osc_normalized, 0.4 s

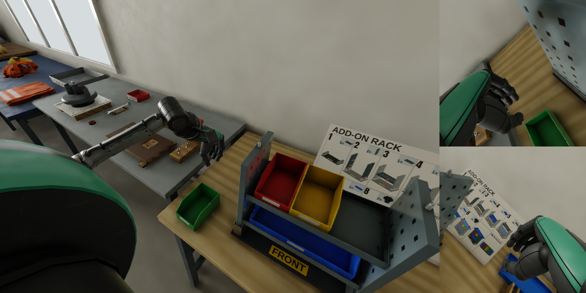R 427 -340 316, 37 12 -92, 88 28 39, 22, tips 15 28 125, 21 65 126, 4 65 125, -13 65 121, -27 67 109. L 421 328 226, -3 1 -100, -99 11 3, 21, tips 15 -28 124, 21 -65 125, 4 -64 125, -12 -65 122, -27 -67 109. Base. Head 36 38. Camera 81 50 634, 63 46 -63, 58 -81 -1

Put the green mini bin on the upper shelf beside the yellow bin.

[0.000, 0.000, 0.000, 0.000, 0.000, 0.000, 0.55, 0.000, 0.000, 0.000, 0.000, 0.000, 0.000, 0.000, 0.000, 0.000, 0.000, 0.000, 0.000, 0.000, 0.000, 0.000, 0.044, 0.117, -0.569, 0.009, -0.028, 0.052, 0.56, 0.000, 0.000, 0.000, 0.000, 0.000, 0.000, 0.000, 0.000, 0.000, 0.000, 0.000, 0.000, 0.000, 0.000, 0.000, 0.000, 0.000, 0.000, 0.000, 0.000]
